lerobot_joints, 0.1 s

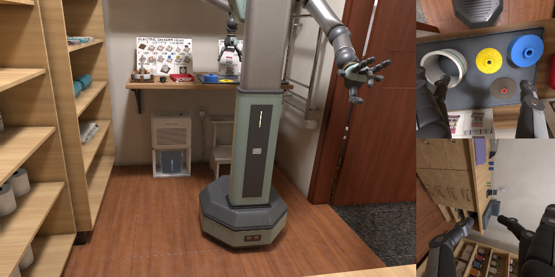R joints -42 24 -126 63 -4 -14 -58, -693 -151 1045, -92 25 -30, -32 -6 95, 44, tips 0 -31 145, 23 102 129, 0 30 147, -23 102 129. L joints 91 14 -110 97 -71 -1 72, 473 37 1017, -1 0 -100, 17 98 0, 126, tips 0 75 145, 23 -102 129, 0 -74 147, -23 -103 129. Torso joints 914. Base. Camera -1508 470 1220, 92 -14 -37, -14 -99 4
{"right_j1.pos": -41.7, "right_j2.pos": 24.4, "right_j3.pos": -125.5, "right_j4.pos": 63.3, "right_j5.pos": -3.8, "right_j6.pos": -14.2, "right_j7.pos": -58.3, "right_grip.pos": 35, "right_thumb_x.pos": 0.0, "right_thumb_y.pos": -31.5, "right_thumb_z.pos": 145.1, "right_index_x.pos": 23.0, "right_index_y.pos": 102.4, "right_index_z.pos": 129.5, "right_middle_x.pos": 0.0, "right_middle_y.pos": 29.8, "right_middle_z.pos": 146.8, "right_ring_x.pos": -23.0, "right_ring_y.pos": 102.4, "right_ring_z.pos": 129.0, "left_j1.pos": 91.0, "left_j2.pos": 14.5, "left_j3.pos": -110.1, "left_j4.pos": 97.4, "left_j5.pos": -70.5, "left_j6.pos": -1.1, "left_j7.pos": 72.4, "left_grip.pos": 100, "left_thumb_x.pos": 0.0, "left_thumb_y.pos": 75.5, "left_thumb_z.pos": 145.3, "left_index_x.pos": 23.0, "left_index_y.pos": -102.0, "left_index_z.pos": 129.4, "left_middle_x.pos": 0.0, "left_middle_y.pos": -74.1, "left_middle_z.pos": 146.8, "left_ring_x.pos": -23.0, "left_ring_y.pos": -102.6, "left_ring_z.pos": 129.0, "t1.pos": 913.6, "forward.pos": 0.0, "left.pos": 0.0, "turn_left.pos": 0.0}

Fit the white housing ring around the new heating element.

{"right_j1.pos": -41.7, "right_j2.pos": 24.3, "right_j3.pos": -125.5, "right_j4.pos": 63.1, "right_j5.pos": -3.9, "right_j6.pos": -14.1, "right_j7.pos": -58.3, "right_grip.pos": 35, "right_thumb_x.pos": 0.0, "right_thumb_y.pos": -32.4, "right_thumb_z.pos": 144.7, "right_index_x.pos": 23.0, "right_index_y.pos": 102.3, "right_index_z.pos": 129.5, "right_middle_x.pos": 0.0, "right_middle_y.pos": 29.6, "right_middle_z.pos": 146.2, "right_ring_x.pos": -23.0, "right_ring_y.pos": 101.9, "right_ring_z.pos": 129.5, "left_j1.pos": 88.5, "left_j2.pos": 5.4, "left_j3.pos": -109.4, "left_j4.pos": 88.8, "left_j5.pos": -70.2, "left_j6.pos": -0.8, "left_j7.pos": 77.9, "left_grip.pos": 100, "left_thumb_x.pos": 0.0, "left_thumb_y.pos": 74.6, "left_thumb_z.pos": 145.4, "left_index_x.pos": 23.0, "left_index_y.pos": -102.1, "left_index_z.pos": 129.3, "left_middle_x.pos": 0.0, "left_middle_y.pos": -73.5, "left_middle_z.pos": 146.9, "left_ring_x.pos": -23.0, "left_ring_y.pos": -102.8, "left_ring_z.pos": 128.7, "t1.pos": 914.4, "forward.pos": -0.1, "left.pos": 0.0, "turn_left.pos": 0.0}
